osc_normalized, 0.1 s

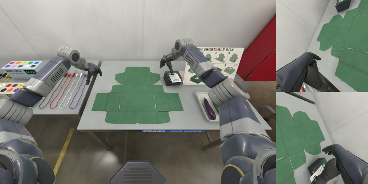R 715 -205 182, -3 -21 -98, 86 50 -14, 96, tips 15 -12 123, 21 106 124, 4 106 125, -13 107 122, -28 104 102. L 622 289 180, -3 22 -98, -86 50 14, 72, tips 15 12 123, 15 -105 124, 6 -43 75, -10 -40 66, -21 -38 60. Base. Head 0 50. Camera 112 1 654, 64 0 -77, 0 -100 0

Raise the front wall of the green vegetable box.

[-0.003, 0.003, -0.058, 0.000, 0.000, 0.000, -1.00, 0.000, 0.000, 0.000, 0.000, 0.000, 0.000, 0.000, 0.000, 0.000, 0.000, 0.000, 0.000, 0.000, 0.000, 0.000, 0.000, 0.002, -0.059, 0.000, 0.000, 0.000, -0.49, 0.000, 0.000, 0.000, 0.000, 0.000, 0.000, 0.000, 0.000, 0.000, 0.000, 0.000, 0.000, 0.000, 0.000, 0.000, 0.000, 0.000, 0.000, 0.000, 0.000]
